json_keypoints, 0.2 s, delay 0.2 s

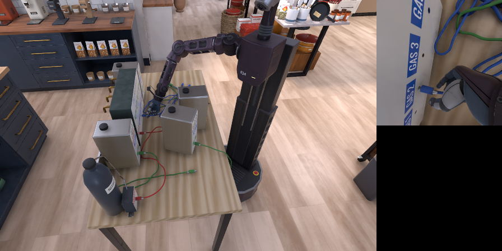R 498 -450 927, 94 24 -26, -20 -25 -95, 15, tips 13 20 104, 13 59 105, 5 37 62, -8 34 55, -18 33 50. Base. Camera 1029 423 1830, -51 -49 -71, -69 72 0
{"arm": {"points": [385.9, -478.6, 958.1, 501.6, -445.6, 943.2, 494.6, -454.1, 910.3], "thumb": [13.0, 20.3, 104.2], "index": [12.8, 58.5, 105.3], "middle": [4.8, 36.8, 62.1], "ring": [-8.4, 34.0, 55.4], "little": [-17.8, 32.7, 50.2]}, "base": [0.0, 0.0, 0.000]}

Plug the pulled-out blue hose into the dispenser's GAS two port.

{"arm": {"points": [385.2, -477.4, 957.7, 499.9, -445.6, 938.0, 494.9, -451.7, 914.5], "thumb": [12.1, 26.8, 104.2], "index": [12.9, 49.9, 105.4], "middle": [5.2, 36.9, 61.8], "ring": [-8.6, 34.0, 56.0], "little": [-17.6, 33.4, 50.1]}, "base": [0.0, -0.1, 0.000]}
